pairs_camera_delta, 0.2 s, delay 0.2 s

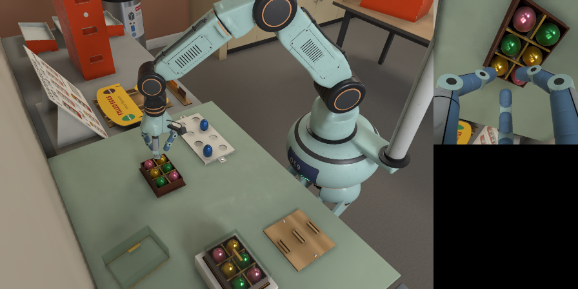R -180 16 1028, -4 74 67, -86 32 -40, 29, tips 0 -22 147, 20 11 146, -19 11 146. Base. Camera 800, 3 -74 -68

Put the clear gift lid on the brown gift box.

position x=-2 y=+32 z=-52 rotation rx=+0.7 ry=-13.7 rz=-11.3 grip=-2 thumb thumb_x=+0 thumb_y=+0 thumb_z=+0 index index_x=-1 index_y=-1 index_z=+1 middle middle_x=+0 middle_y=+0 middle_z=+0
